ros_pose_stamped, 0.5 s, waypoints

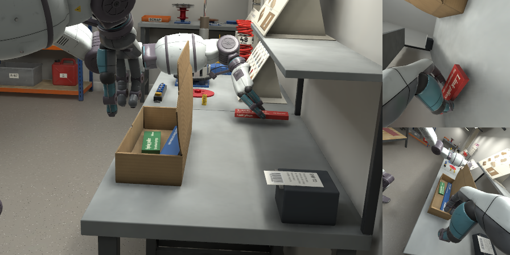R 629 -331 965, 1 0 -100, 18 98 0, 56, tips 21 20 153, 30 96 155, 6 96 154. L 985 362 779, 64 -4 -77, 6 100 0, 31, tips 22 -22 153, 22 -91 154, 9 -55 79. Base. Camera 814 -1326 1221, -4 96 -29, 100 5 4
right_pose: {position: {x: 0.6292, y: -0.3311, z: 0.9654}, orientation: {x: 0.090, y: 0.996, z: 0.000, w: 0.003}}
right_gripper: {position: 0.0558}
right_thumb: {thumb_x: 0.0215, thumb_y: 0.0197, thumb_z: 0.1530}
right_index: {index_x: 0.0299, index_y: 0.0957, index_z: 0.1549}
right_middle: {middle_x: 0.0058, middle_y: 0.0962, middle_z: 0.1544}
left_pose: {position: {x: 0.9847, y: 0.3615, z: 0.7786}, orientation: {x: 0.026, y: 0.939, z: -0.009, w: 0.342}}
left_gripper: {position: 0.0310}
left_thumb: {thumb_x: 0.0215, thumb_y: -0.0218, thumb_z: 0.1534}
left_index: {index_x: 0.0222, index_y: -0.0911, index_z: 0.1545}
left_middle: {middle_x: 0.0086, middle_y: -0.0553, middle_z: 0.0786}
base: {forward: 0.0000, left: 0.0000, turn_left: 0.000}

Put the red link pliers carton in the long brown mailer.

right_pose: {position: {x: 0.6290, y: -0.3312, z: 0.9654}, orientation: {x: 0.090, y: 0.996, z: 0.000, w: 0.003}}
right_gripper: {position: 0.0564}
right_thumb: {thumb_x: 0.0209, thumb_y: 0.0193, thumb_z: 0.1530}
right_index: {index_x: 0.0298, index_y: 0.0952, index_z: 0.1549}
right_middle: {middle_x: 0.0058, middle_y: 0.0965, middle_z: 0.1543}
left_pose: {position: {x: 0.7943, y: 0.3722, z: 0.8301}, orientation: {x: -0.173, y: 0.921, z: 0.017, w: 0.350}}
left_gripper: {position: 0.0158}
left_thumb: {thumb_x: 0.0231, thumb_y: -0.0432, thumb_z: 0.1499}
left_index: {index_x: 0.0250, index_y: -0.0701, index_z: 0.1502}
left_middle: {middle_x: 0.0086, middle_y: -0.0554, middle_z: 0.0786}
base: {forward: 0.0001, left: 0.0000, turn_left: 0.000}
